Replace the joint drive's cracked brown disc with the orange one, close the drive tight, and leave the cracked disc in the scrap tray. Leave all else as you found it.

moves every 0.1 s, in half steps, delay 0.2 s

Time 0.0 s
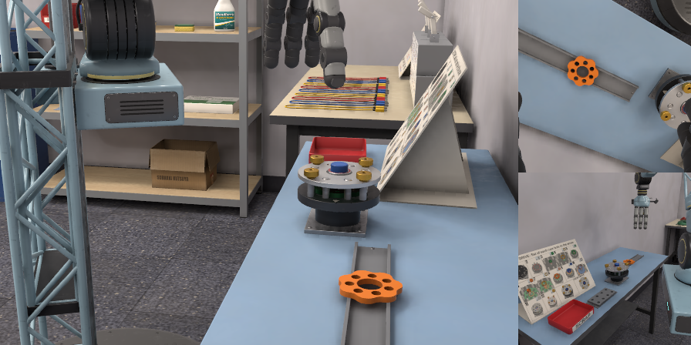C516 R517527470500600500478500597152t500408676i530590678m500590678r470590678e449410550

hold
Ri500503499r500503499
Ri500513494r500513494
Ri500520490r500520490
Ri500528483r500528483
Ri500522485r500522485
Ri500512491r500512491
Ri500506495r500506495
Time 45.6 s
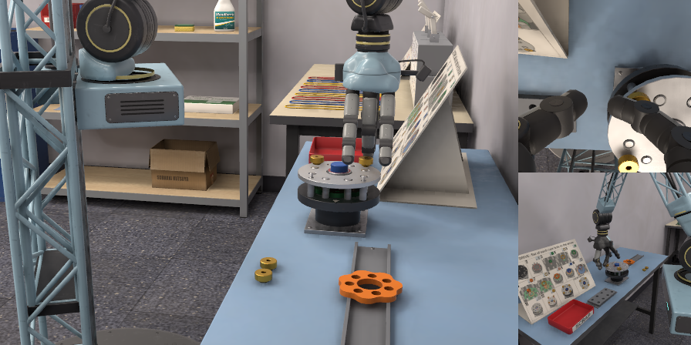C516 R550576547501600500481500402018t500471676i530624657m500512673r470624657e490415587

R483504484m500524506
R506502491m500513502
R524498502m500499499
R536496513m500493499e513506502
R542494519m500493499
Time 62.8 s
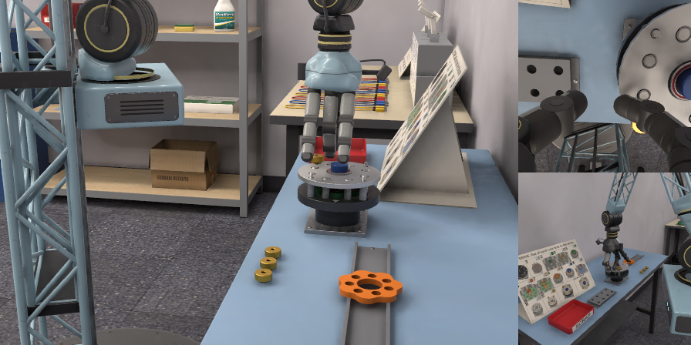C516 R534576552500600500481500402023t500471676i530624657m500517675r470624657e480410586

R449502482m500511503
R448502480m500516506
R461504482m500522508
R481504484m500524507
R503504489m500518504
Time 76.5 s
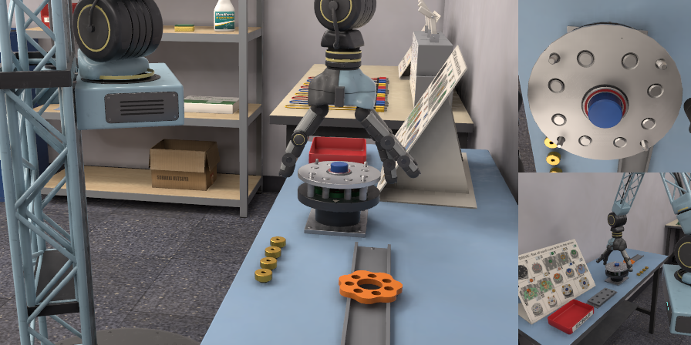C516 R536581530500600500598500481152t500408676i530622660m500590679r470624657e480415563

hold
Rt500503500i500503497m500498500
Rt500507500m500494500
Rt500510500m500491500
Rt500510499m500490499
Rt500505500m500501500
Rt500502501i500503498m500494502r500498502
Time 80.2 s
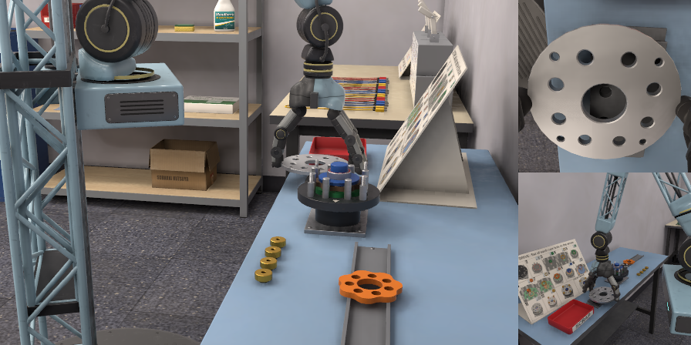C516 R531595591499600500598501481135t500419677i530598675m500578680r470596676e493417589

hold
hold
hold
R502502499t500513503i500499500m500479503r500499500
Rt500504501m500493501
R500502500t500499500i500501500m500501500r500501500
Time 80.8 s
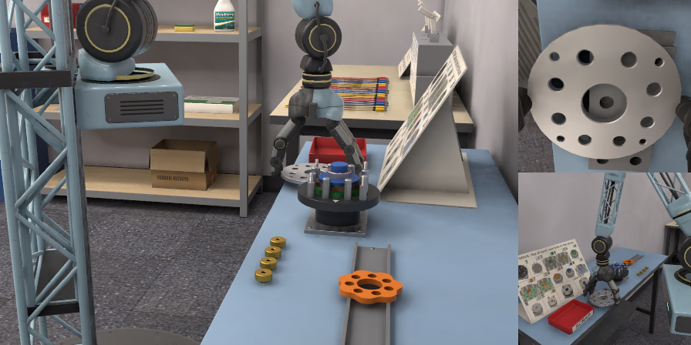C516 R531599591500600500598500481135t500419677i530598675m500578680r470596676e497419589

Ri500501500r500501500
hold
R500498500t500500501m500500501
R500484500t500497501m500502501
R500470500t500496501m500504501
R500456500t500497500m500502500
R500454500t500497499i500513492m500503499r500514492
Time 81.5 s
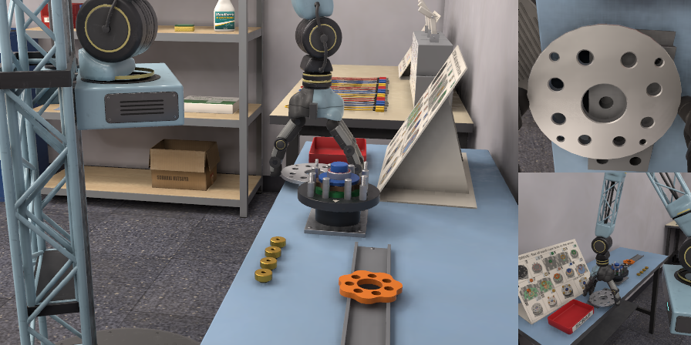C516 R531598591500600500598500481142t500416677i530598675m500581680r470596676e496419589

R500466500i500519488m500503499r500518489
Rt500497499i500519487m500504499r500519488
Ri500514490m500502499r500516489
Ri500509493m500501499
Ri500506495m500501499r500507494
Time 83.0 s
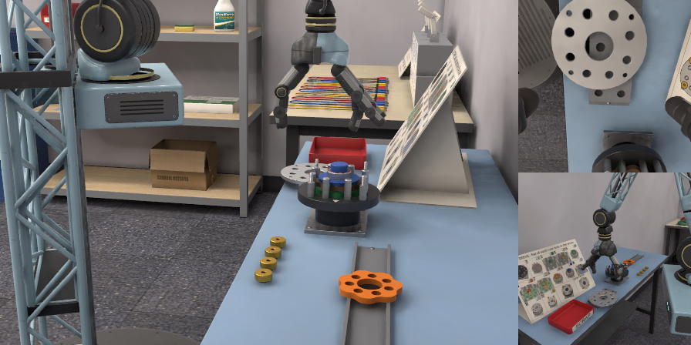C516 R531569581500600500598500481120t500426676i530621660m500569678r470621660e465405587

R507494404t500508499m500489500
R507500404t500508500m500488501
R507500404t500509500m500488500
R509500403t500509500m500488500
R509502403t500509500m500489500
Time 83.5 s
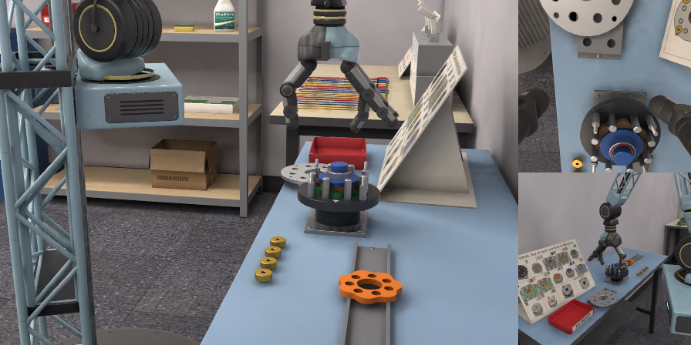C516 R533566559500600501598500481093t500436676i530621660m500552678r470621660e465406580

R509504403t500509500m500495500
R506516414t500509500m500495500
R503530435t500510500m500496500e527520456
R502544461t500511500e532522460
R502550485t500512500e532520469
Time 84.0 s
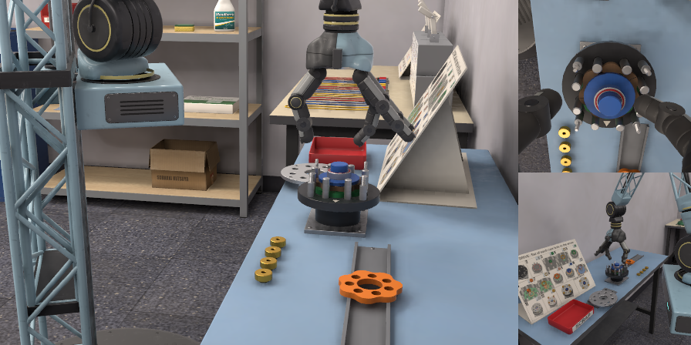C516 R535567535500600501598500481068t500448676i530621660m500539678r470621660e470409571

R501540497t500509499i500502498m500485497r500502498
R499522503t500501500i500504496m500499500r500504496
R500504500t500501500i500504496m500503500r500504496
Rt500501500m500507501
Rt500502500
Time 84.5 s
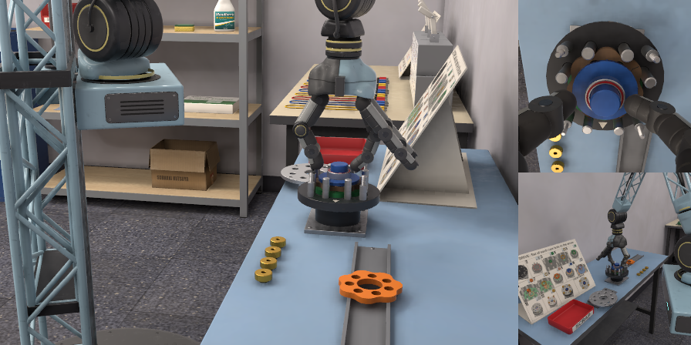C516 R535577530500600500598500481044t500461676i530620661m500528677r470620661e477413563

Rm500499500
Rt500504500m500494500
Rt500507500m500491500
Rt500510500m500489500
Rt500512500m500489500
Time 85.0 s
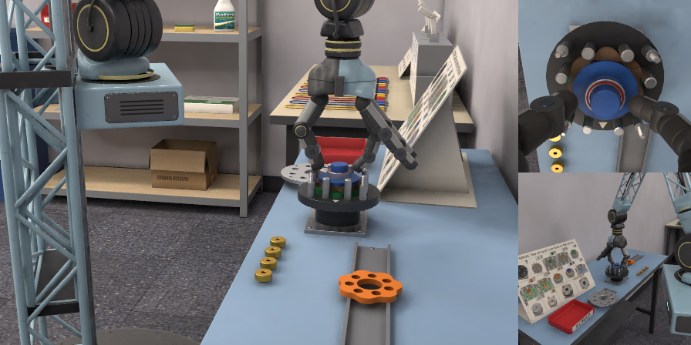C516 R535577530500600500598500481045t500463676i530620661m500532678r470620661e477413563

Rt500512500m500495500
Rt500500499m500499500
Rt500502498i500502498m500492497r500503498
Rt500507496i500499501m500483493r500499501
Rt500511496i500495504m500481492r500494504
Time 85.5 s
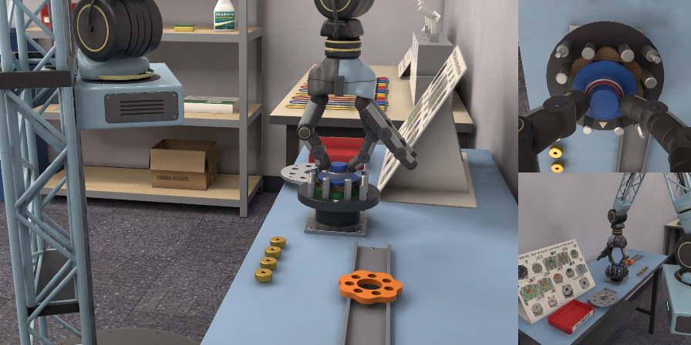C516 R535577530500600500598500481028t500473676i530620661m500524678r470620661e477413563

Ri500493505r500491507
Rt500512497i500493505m500482494r500492506
R500498500i500493505r500492505
R500496500i500492505r500492505
R500494500r500492505
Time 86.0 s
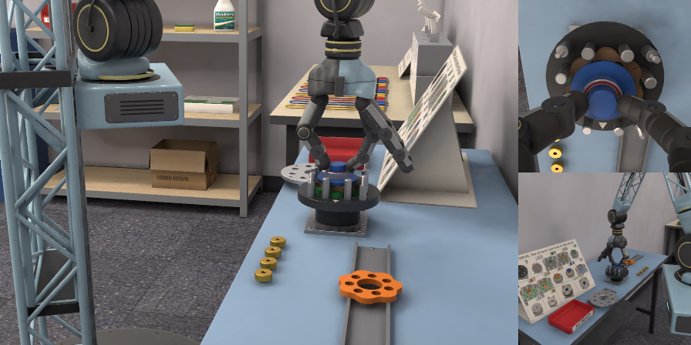C516 R535577530500600500598500481025t500473675i530612668m500521677r470612667e477413563

R500482500t500512496r500492505
R500470500i500496502
R500456500i500496502
R500448500
R499436498i500496502
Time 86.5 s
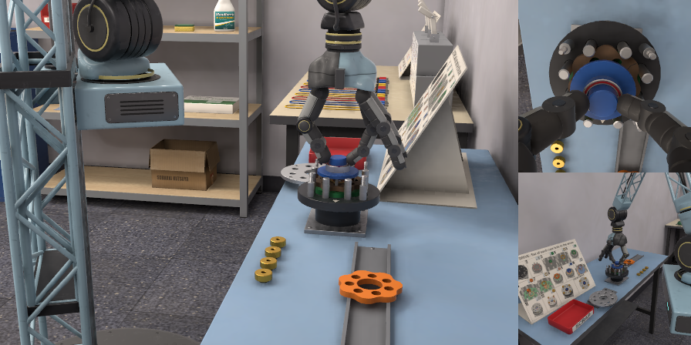C516 R535573530500600500598500481024t500473675i530603673m500521677r470601674e475412565

R497430490
R490436471i500496501
R483452449
R476470423i500497501
R474484411
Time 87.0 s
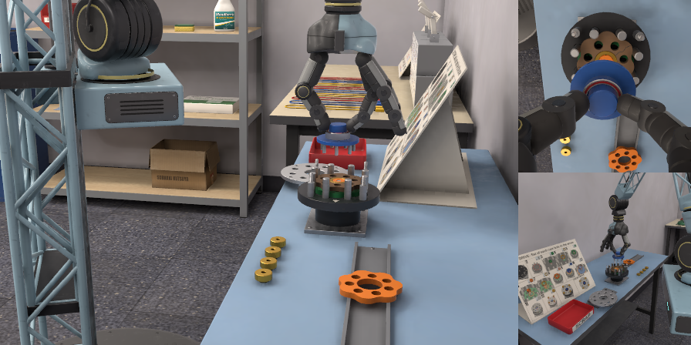C516 R534558527500600500598500481024t500473675i530597675m500521677r470600675e465407571

R473500413
R476512426
R480528440
R482544448
R486564457
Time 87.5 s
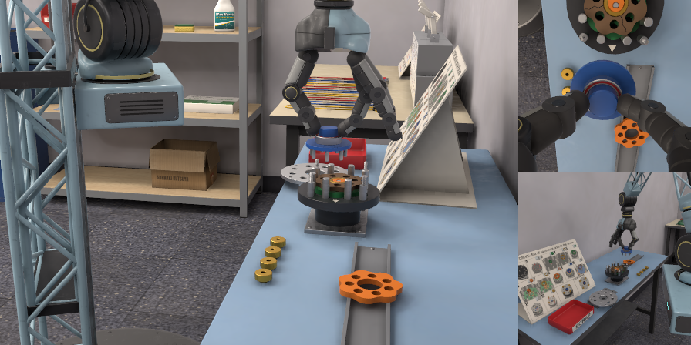C516 R528556507500600501598500481024t500473675i530595676m500521677r470600675e464409564

R490578464
R491592473
R493602481
R495600489
R500586496
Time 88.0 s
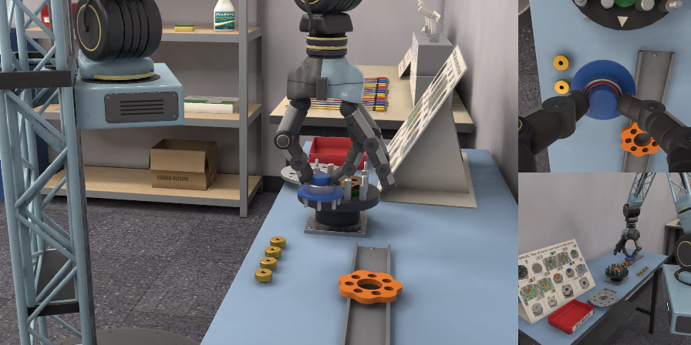C516 R525575498500600501598500481024t500473675i530595676m500521677r470600675e472416552

R500560500
R499536503
R499514503
hold
hold
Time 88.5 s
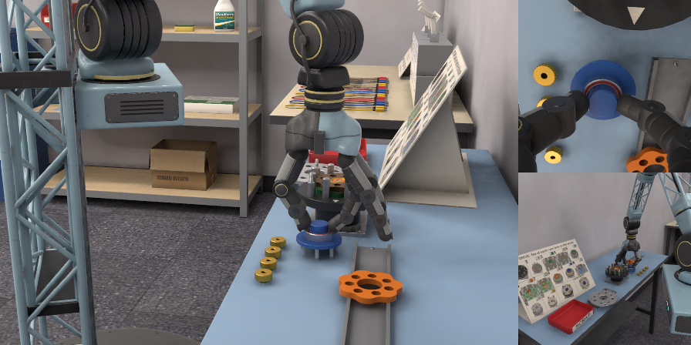C516 R525592497500600500598500481024t500473675i530595676m500521677r470600675e481425541

hold
R500500500t500506498m500490497
R500502500t500501500m500499500
Rt500499500m500501500
Rt500499500
Rt500499500m500501500
R500494500t500499500
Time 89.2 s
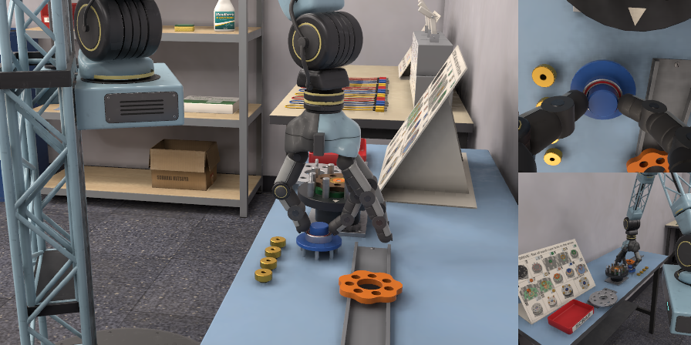C516 R525592497500600500598500481028t500472676i530595676m500523678r470600675e482425541

R500462500t500495500i500502499m500505500r500502499
R501428502t500490500i500515492m500511500r500513492
R502410511t500488500i500517491m500513500r500514491
R505414520t500488500i500516490m500513500r500513491e455458549
R511428533t500488500i500515489m500512500r500511491
R515438544t500488500i500513490m500512500r500511491
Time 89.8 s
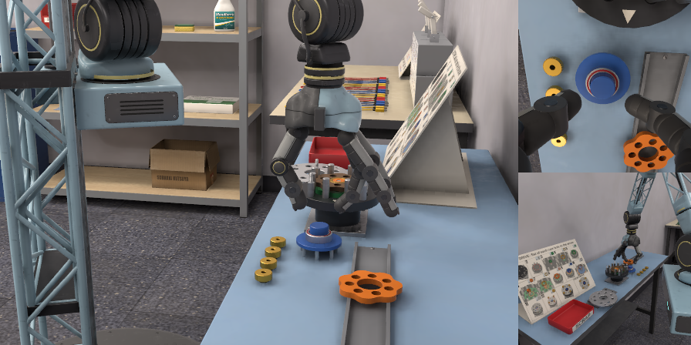C516 R525581497500600500598500481045t500464676i530607670m500532678r470610669e476419547

R520456560t500487500m500512500
R525470572t500487500i500505496m500512500r500505496
R528486588t500487500m500512500r500502498
R530498599t500492500
R531512596t500496500
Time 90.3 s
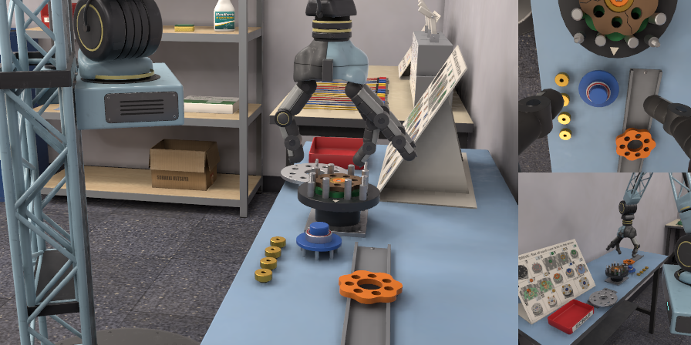C516 R529567509500600500598500481081t500446676i530623658m500550678r470624658e469412560

R525526579t500499500
R516548546
R505564520
R502562503
R500550500
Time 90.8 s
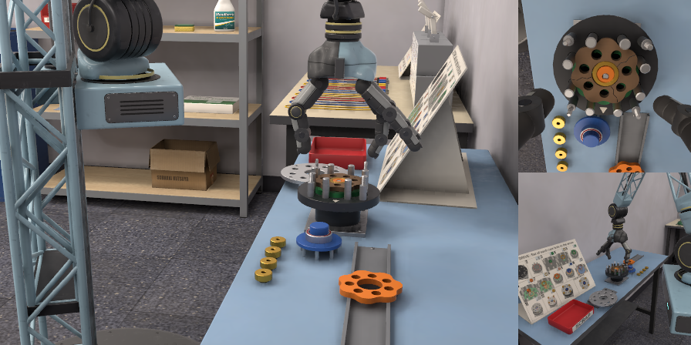C516 R535571530500600500598500481096t500439676i530624657m500558678r470624657e474411567

R500538500
R498532501
R500520500
hold
hold
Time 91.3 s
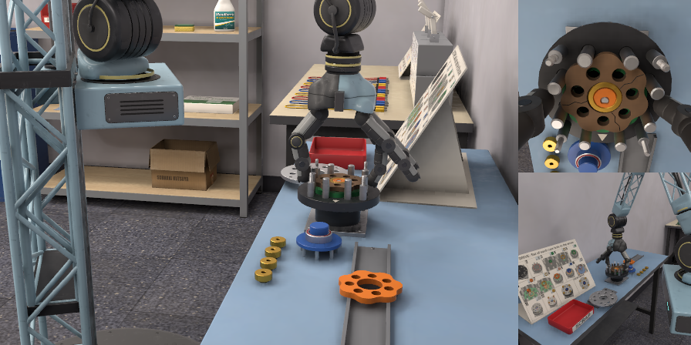C516 R535584530500600500598500481096t500439676i530624657m500558678r470624657e482416561

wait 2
Rt500504500m500497500
Rt500507500m500493500
Rt500510500m500490500
Rt500510500m500489500
Rt500496500m500499500
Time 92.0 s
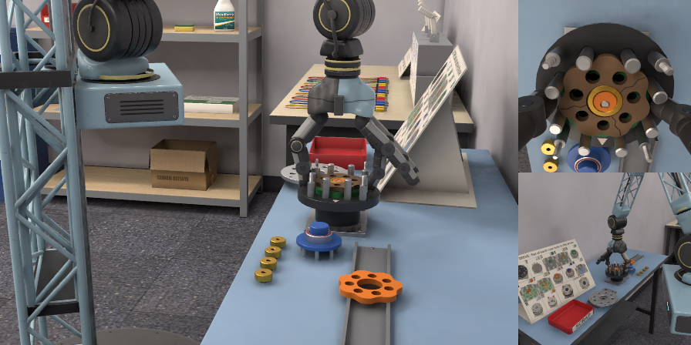C516 R535585530500600500598500481088t500443676i530624657m500554678r470624657e483417561

Rt500499500i500498502m500494500r500498502
Rt500503500i500493506m500488499r500494505
Rt500508500m500485499r500493506
Rt500508500i500492506r500492506
Rt500511499i500492506m500484498r500492506
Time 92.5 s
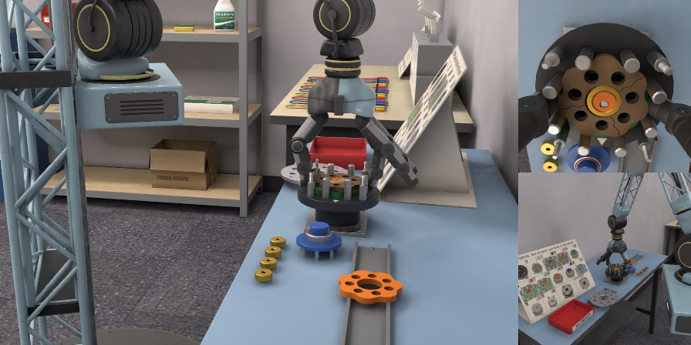C516 R536585530500600500598500481083t500444676i530621661m500550678r470621660e483417561

R497492499t500511499i500492506r500492506
R497478499i500492505r500492505
R498462501i500492505m500483498r500492505
R500450500i500492505r500492505
R502442503i500492505r500492505
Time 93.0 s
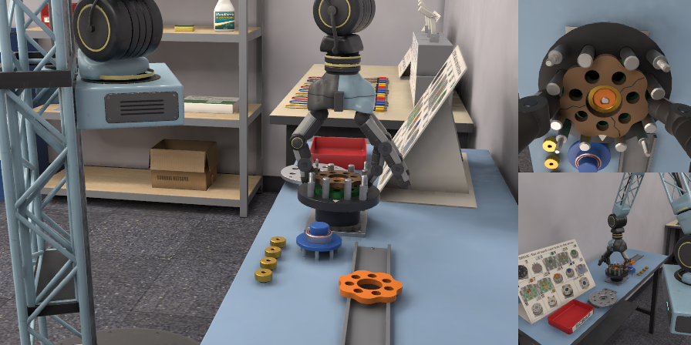C516 R535582530500600500598500481081t500446676i530608669m500550678r470609669e481416562

R502434511r500492504
R504440537r500493503
R511458575
R517480612r500497502
R517494632
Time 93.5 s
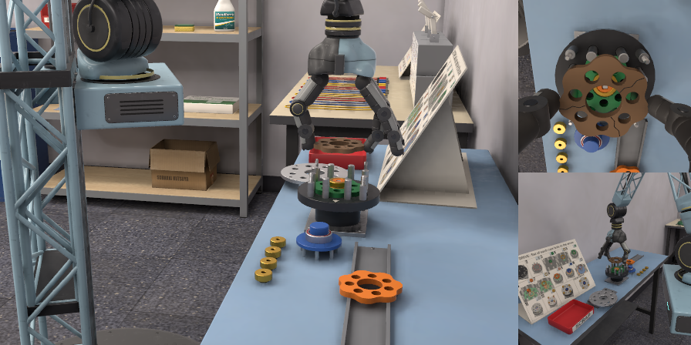C516 R536568535500600500598500481081t500446676i530600675m500550678r470597675e472410569

R518498641500498500500
R517500644500492500500
R519500643500480500500
R518500641503464501500
R519500643503452501500
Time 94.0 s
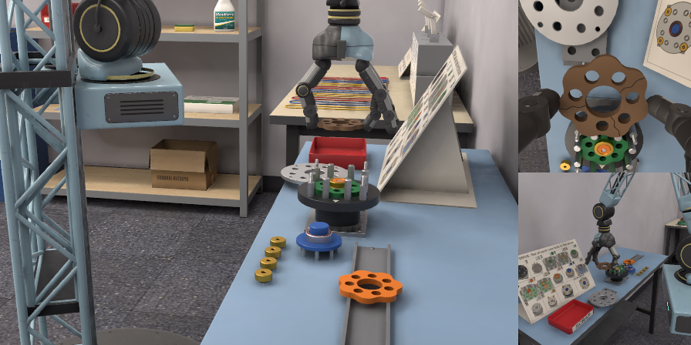C516 R540566568500600499599500484081t500446676i530600675m500550678r470595677e469407583

R519500643503442501500e515504521
R519500643502436499500
R518500641502434499500
R517504639503436501500
R518510634503440501500
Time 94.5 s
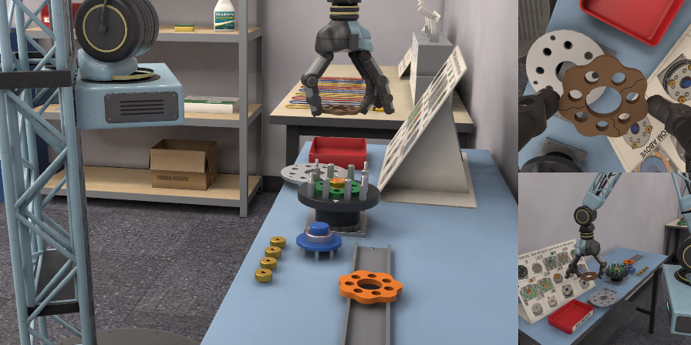C516 R545566604500600499596500529081t500446676i530600675m500550678r470595677e472407591

R517518616503448501500
R513530598502460499500
R509544572502470499500
R509558549502476499500
R504570526502484499500
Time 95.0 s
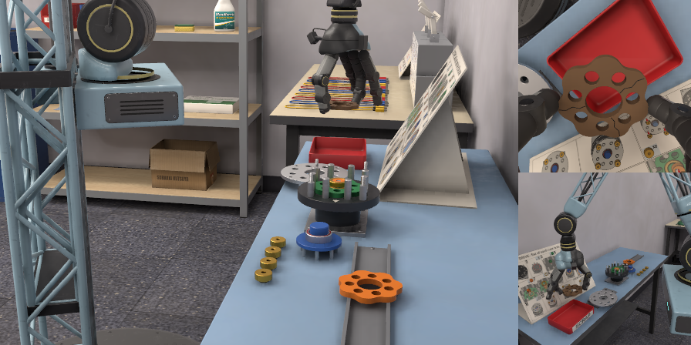C516 R549571633500600499573501568081t500446676i530600675m500550678r470595677e483411598

R502582511502492499500
R498570501
R499540498
hold
hold
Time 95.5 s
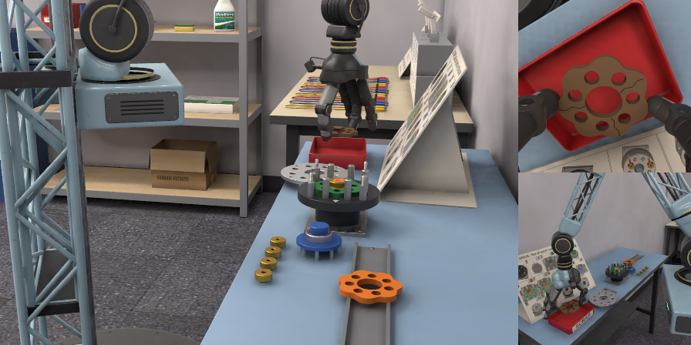C516 R550588638499600500566500575081t500446676i530600675m500550678r470595677e498420603

hold
hold
R502518496
R505538492
R504550495
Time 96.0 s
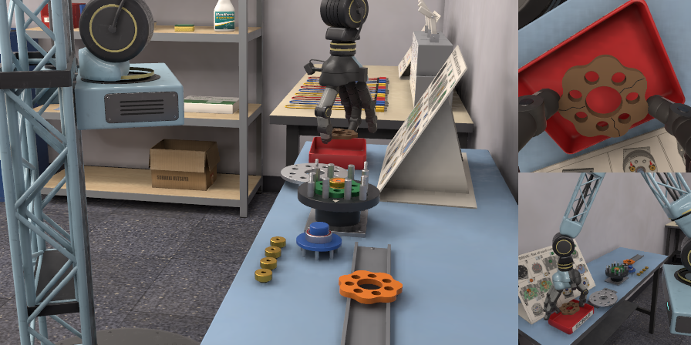C516 R550588638500600500566500575081t500446676i530600675m500550678r470595677e499421603

R502544499
R500532500
R500524500
hold
hold
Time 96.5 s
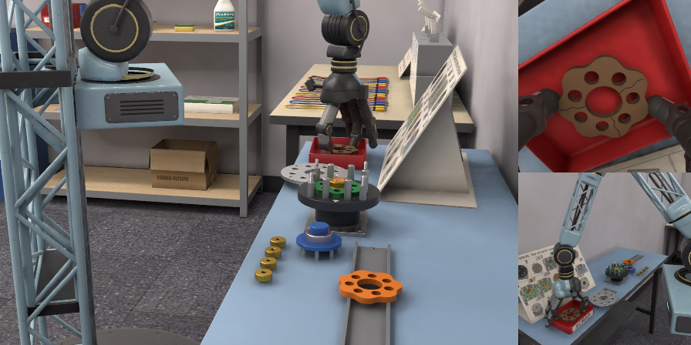C516 R550599637500600500566500575081t500446676i530600675m500550678r470595677e506426606

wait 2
Rt500507500m500487499
Rt500502500m500496500
Rt500499500m500501500
hold
Rt500499500m500501500
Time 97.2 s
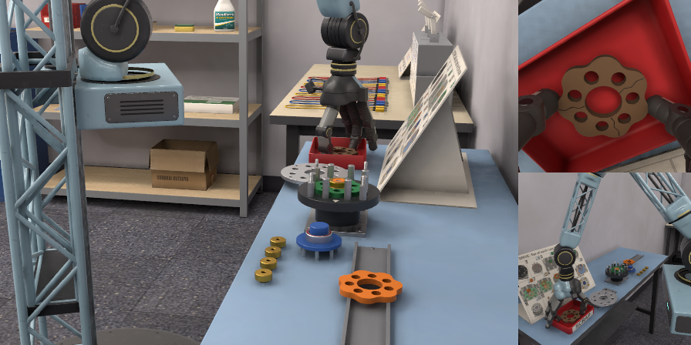C516 R550600637500600500566500575082t500445676i530600675m500550678r470595677e507427607

R499492498
R501460497t500498501m500501500
R500424496m500501500
R500402488t500493500i500511493m500504500r500513493
R498404478t500491500i500518488m500508500r500520488
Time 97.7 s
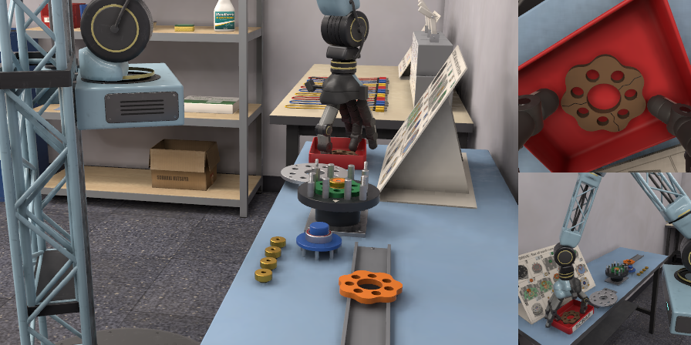C516 R550597637500600500566500575086t500443676i530600675m500552678r470595677e505425606

R499414468t500491500i500519487m500508500r500520487
R497426457i500514489r500515489e437466459
R496438447t500497499i500509493r500511491
R496450437t500500499r500508494
R496464428t500502499i500503498m500501500r500505496
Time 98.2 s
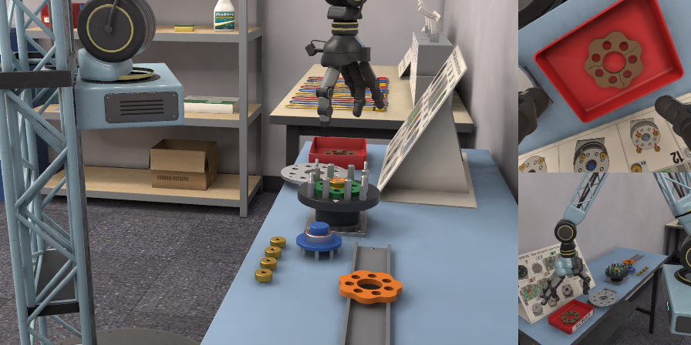C516 R550575631501600500566499575105t500433677i530619662m500561678r470616664e487414597

R495478414t500502500
R493490396t500502500
R493496380t500502500i500501499r500503497
R491498370498502501500i500502498
R491500363498504501500
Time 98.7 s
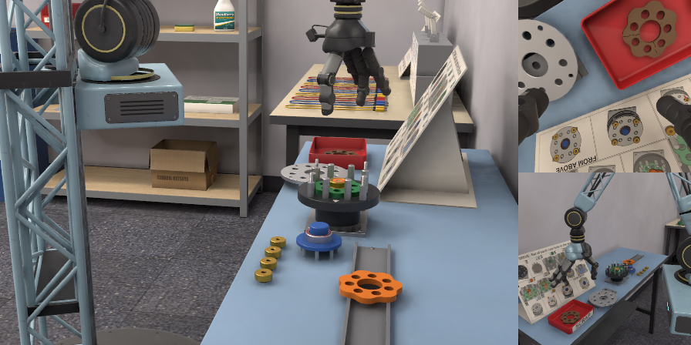C516 R548566612500600501566499575104t500434676i530623659m500562678r470621660e476409588

R491500358498508501500
R491500358498512501500i500503497
R491500358498516501500
R491500358498518501500
R491500358497518499500
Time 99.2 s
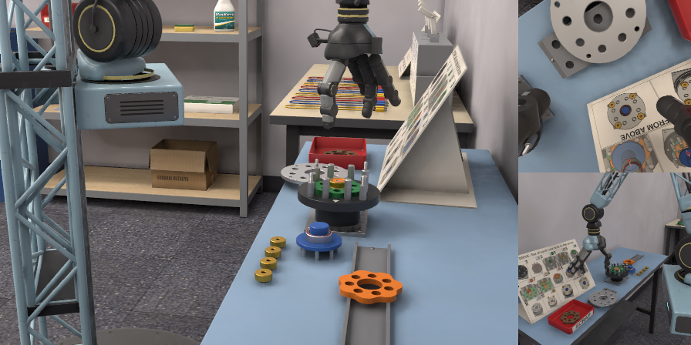C516 R546566578500600501570499572103t500435676i530623659m500562678r470622659e472408578

R491500358497520499500e497508448
R490500361498520501500
R489500359498522501500
R489500359498522501500
R490498361497524499500
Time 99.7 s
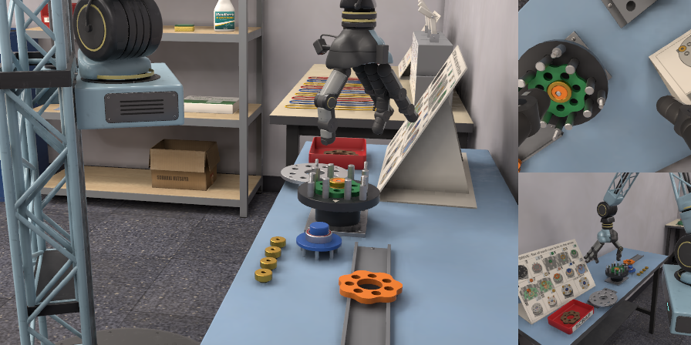C516 R544566542500600501580500560103t500435676i530623659m500562678r470622659e471410566

R491500358499524498500
R491500358499522498500
R489500359498522501500
R490500361498522501500
R493502369497520499500
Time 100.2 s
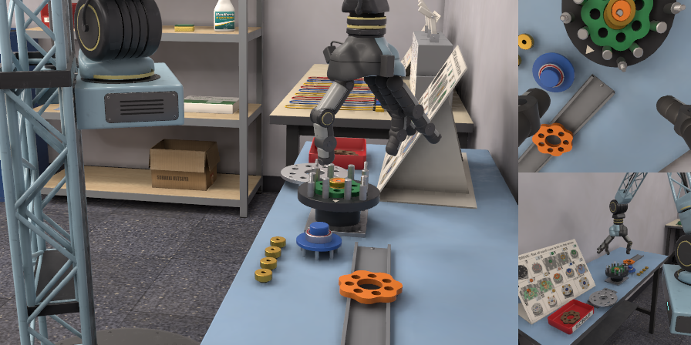C516 R541566507500600501590499543103t500435676i530622659m500562678r470622659e472415551

R492504379497518499500
R493512396497514499500
R494522410498512501500
R496538425500510500500
R496548437499510498500
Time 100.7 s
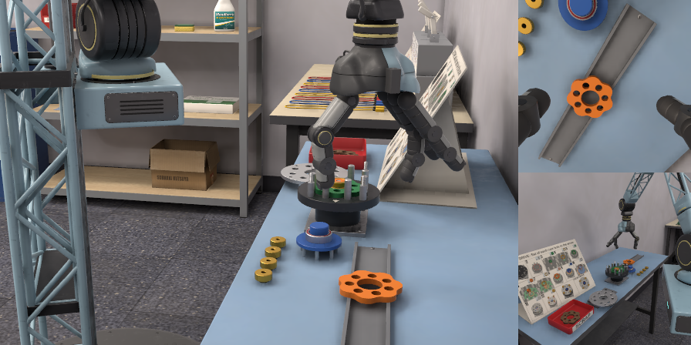C516 R539567475500600501596500527103t500435676i530622659m500562678r470622659e475424537

R495562449497508499500
R498572462497508499500
R500582477497506499500e521548457
R499582487499506498500e518544461
R500554496e511528477
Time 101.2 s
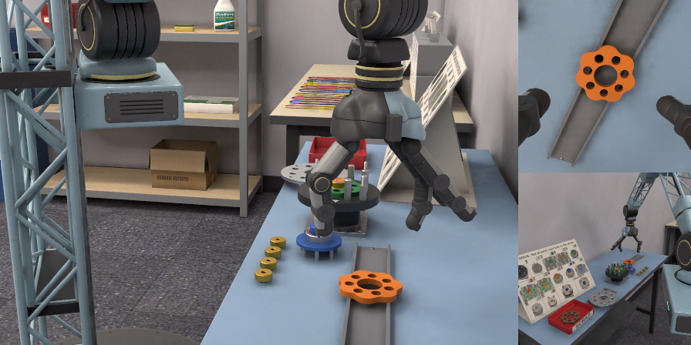C516 R538580460500600501598500519103t500435676i530622659m500562678r470622659e480435525

hold
R501500502
hold
hold
R500520504500502500500t500504500i500502498m500497500r500503498
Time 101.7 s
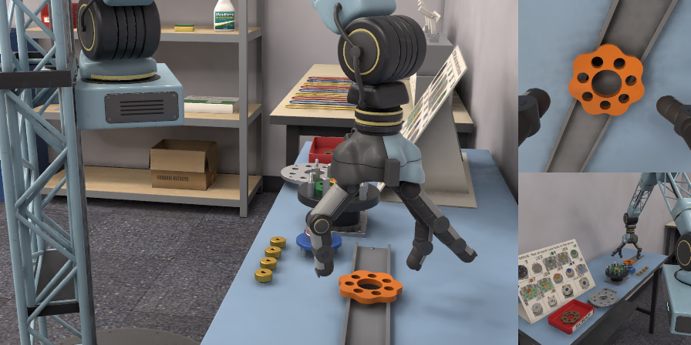C516 R538591458500600500599500517103t500435676i530622659m500562678r470622659e483441519

R502540508t500505500m500494500r500502498
R502548508t500516500i500499501m500476499r500499501
R502536503t500501500i500503497m500499500r500501499
R499518503t500498500i500504496r500501499
Rm500511500
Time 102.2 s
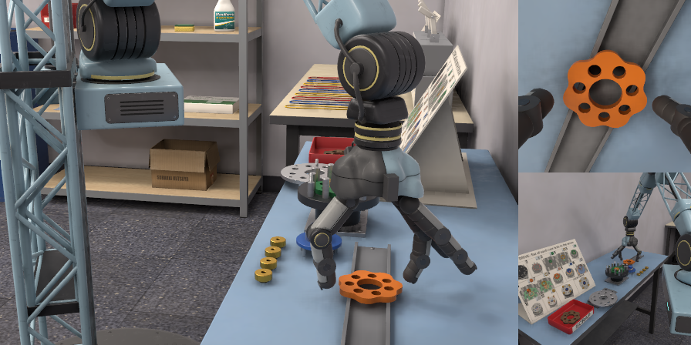C516 R538598459500600500599500516089t500441676i530621660m500553678r470624658e485444518

Ri500505496m500505500r500503497
Ri500503497
Ri500503497
Rt500504500i500501499m500497500r500503497
Rt500508500m500493500
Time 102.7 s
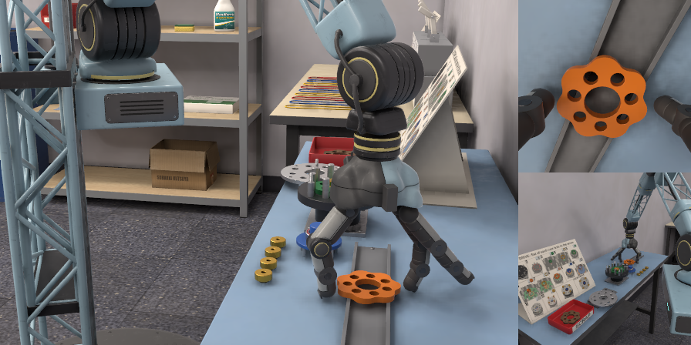C516 R538600459500600500599500516097t500439676i530624658m500559678r470622659e486445517

Rt500511500m500490500
Rt500509500m500489500r500503497
Rt500497500m500498500
Rt500499500i500498502m500493499r500502498
Rt500504500i500493506m500487499r500499501
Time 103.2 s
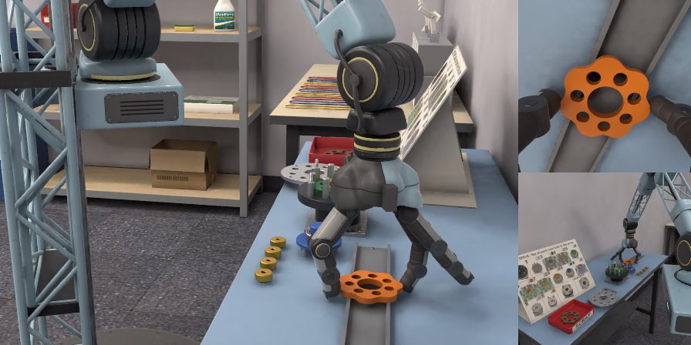C516 R538600459500600500599500516083t500447676i530625657m500553678r470621660e485445517

Rt500509499m500484498r500495504
Ri500493506m500486499r500493506
Rt500512499i500492506m500485498r500492506
R500486500t500512499i500492506r500493505
R500464500i500492506r500495503
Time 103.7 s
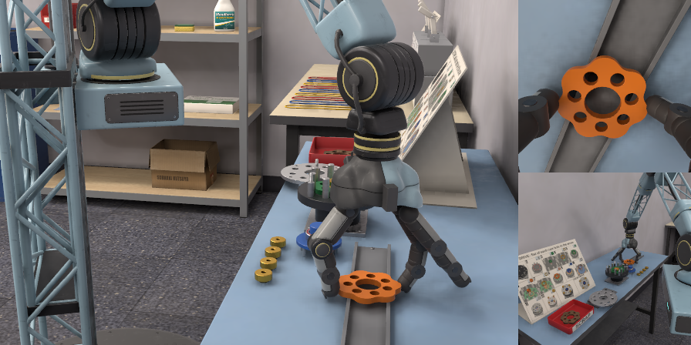C516 R538600459500600500599500516081t500445676i530618662m500549678r470616664e486445517

R500434500500502500500i500492505
R498406501
R500398507500504500500i500497502m500484498r500504498
R499406517500504500500i500496502
R500424535501506502500
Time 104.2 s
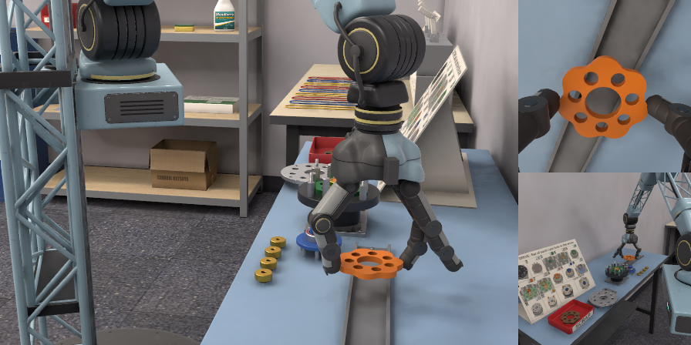C516 R538589459500600500599500515081t500446676i530606671m500550678r470603673e482439521

R500436549501508502500
R498448569501510502500i500497501r500499500
R495462585500512500500i500496502
R496476601500514500500i500496502r500498501
R495488618501516502500i500496502r500495503
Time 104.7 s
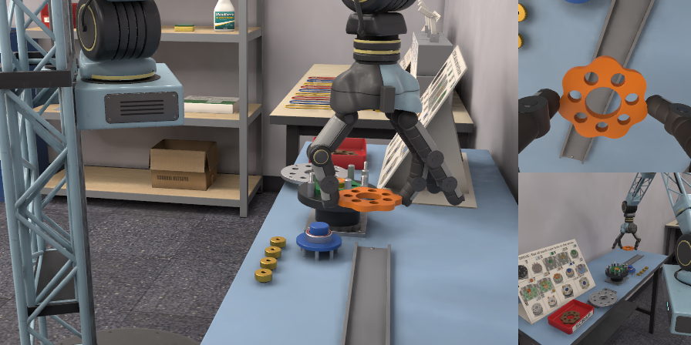C516 R538570469500600500600500509081t500446676i530601674m500550678r470607671e477426534

R496494631503518501500
R495498641503520501500
R494500644500520500500
R494500644500518500500
R495506634503514501500
